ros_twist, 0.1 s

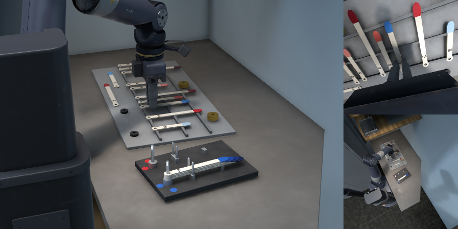R 308 -324 808, 0 0 -100, -100 3 0, 11. Base. Camera -954 25 1402, 86 -27 -43, -31 -95 -1

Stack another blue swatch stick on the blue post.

twist: {linear: {x: -0.020, y: 0.012, z: 0.071}, angular: {x: 0.00, y: 0.00, z: 0.00}}
gripper: {position: 0.000}
cmd_vel: {linear: {x: 0.000, y: 0.000}, angular: {z: 0.00}}
